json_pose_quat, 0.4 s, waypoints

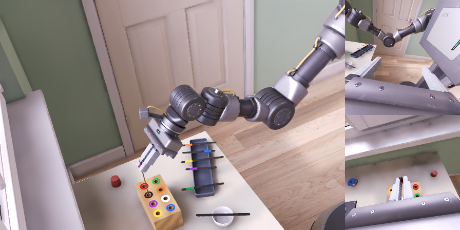R 794 -222 191, 73 4 -69, 5 -100 0, 7. L 343 148 289, -23 -94 -27, -97 22 4, 110. Camera 922 510 948, -23 -74 -63, -91 40 -13
{"right": {"position": [0.794, -0.222, 0.191], "rotation": [0.010, -0.918, -0.023, -0.396], "gripper": 0.007}, "left": {"position": [0.343, 0.148, 0.289], "rotation": [0.482, 0.505, -0.617, 0.364], "gripper": 0.110}}

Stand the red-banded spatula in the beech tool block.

{"right": {"position": [0.794, -0.222, 0.151], "rotation": [0.009, -0.918, -0.026, -0.396], "gripper": 0.000}}
